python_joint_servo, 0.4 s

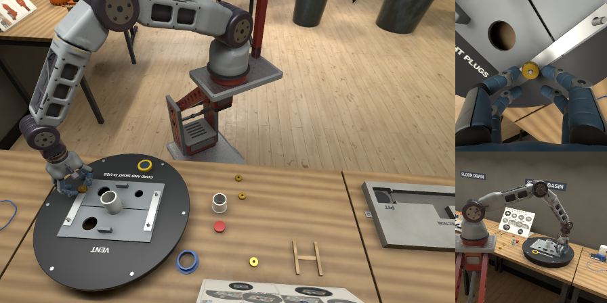R joints 80 63 75 -1 41 -8, 301 -665 93, -1 0 -100, 33 -94 0, 33, tips 18 -24 147, 18 24 147, -18 24 147, -18 -24 147. Torso joints 564. Base. Camera 968 -509 836, -55 36 -75, 52 85 3
arm.servo_j([1.389, 1.104, 1.316, -0.010, 0.722, -0.144])
arm.gripper.move(0.033)
arm.move_thumb(0.018, -0.024, 0.147)
arm.move_index(0.018, 0.024, 0.147)
arm.move_middle(-0.018, 0.024, 0.147)
arm.move_ring(-0.018, -0.024, 0.147)
torso.move(0.564)
base.move(0.000, 0.000, 0.000)

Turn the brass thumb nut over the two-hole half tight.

arm.servo_j([1.377, 1.128, 1.258, -0.003, 0.750, -1.129])
arm.gripper.move(0.032)
arm.move_middle(-0.018, 0.023, 0.147)
arm.move_ring(-0.018, -0.023, 0.147)
